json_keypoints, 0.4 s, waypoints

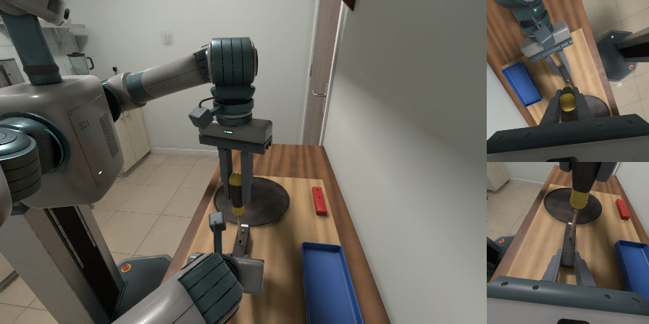R 473 -276 50, 19 68 -70, 96 -26 0, 29. L 483 -237 209, 0 0 -100, -86 51 0, 29. Base. Camera 455 -623 505, 9 87 -49, 99 -12 -2
{"right": {"points": [450.7, -358.2, 134.3, 449.2, -269.6, 49.8, 497.0, -282.6, 49.8]}, "left": {"points": [482.6, -237.3, 329.1, 461.7, -225.1, 209.1, 503.6, -249.9, 209.2]}, "base": [0.0, 0.0, 0.000]}

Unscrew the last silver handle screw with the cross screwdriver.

{"right": {"points": [450.5, -358.3, 135.5, 462.8, -274.3, 50.1, 482.5, -279.6, 50.2]}, "left": {"points": [485.7, -238.6, 326.2, 476.7, -243.3, 206.2, 494.6, -233.9, 206.2]}, "base": [-0.1, -0.1, 0.000]}
